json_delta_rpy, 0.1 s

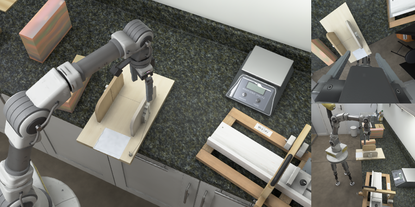R 501 63 301, 0 0 -100, 0 -100 0, 80. Camera 185 -552 1298, 27 46 -85, 85 -52 -1

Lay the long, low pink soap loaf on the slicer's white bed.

{"arm": {"position": {"x": 0.0, "y": -0.1, "z": 0.0}}}
